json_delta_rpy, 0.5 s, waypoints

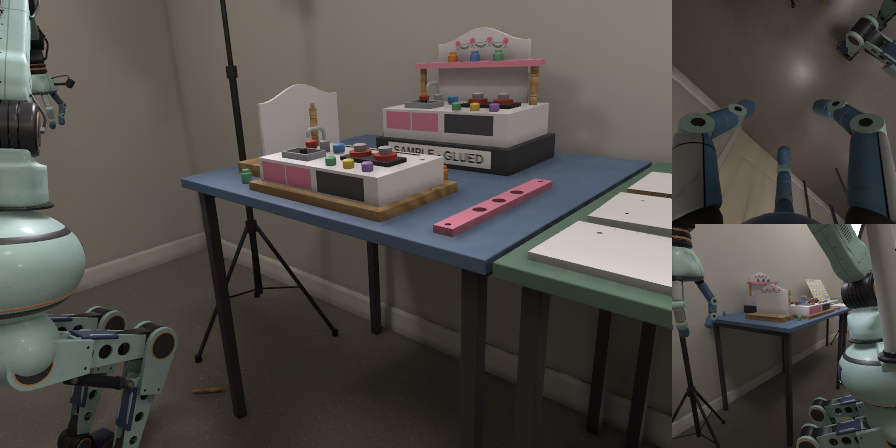R 315 450 892, 0 0 -100, -98 -17 0, 74, tips 0 -45 147, 39 23 147, -39 22 147. Base. Camera -608 -1187 1060, 80 51 -32, 52 -85 -7

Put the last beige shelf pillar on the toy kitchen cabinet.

{"arm": {"position": {"x": -1.1, "y": 0.2, "z": -78.0}, "thumb": {"thumb_x": 0.0, "thumb_y": -0.1, "thumb_z": 0.0}, "index": {"index_x": 0.1, "index_y": 0.0, "index_z": -0.1}, "middle": {"middle_x": 0.0, "middle_y": -0.2, "middle_z": 0.1}}, "base": {"forward": 0.0, "left": -0.3, "turn_left": 0.0}}
